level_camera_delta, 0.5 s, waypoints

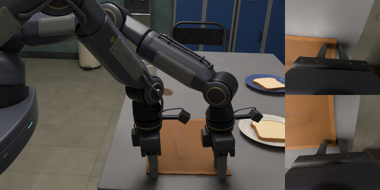R 36 516 692, 12 99 0, -1 0 -100, 37. L 205 516 690, 10 99 0, -1 0 -100, 38. Camera 532, 0 41 91, 100 -1 0

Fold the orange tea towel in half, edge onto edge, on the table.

R500503500500500500463 L500504500500500500462
